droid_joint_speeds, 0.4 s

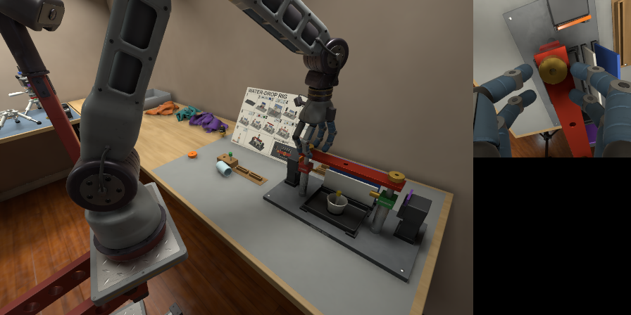R joints 13 23 102 0 54 -10, 824 -118 972, 1 0 -100, 100 -6 1, 43, tips 18 -29 146, 18 29 147, -18 29 147, -18 -29 147. Torso joints 353. Base. Camera 355 -488 1291, 42 75 -52, 85 -52 -6

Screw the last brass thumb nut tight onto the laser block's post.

[-0.04, 0.06, -0.10, -0.02, 0.04, -2.02, 0.66, 0.000, 0.000, 0.000, 0.000, 0.000, 0.000, 0.000, 0.000, 0.000, 0.000, 0.000, 0.000, 0.000, 0.000, 0.000, 0.000]
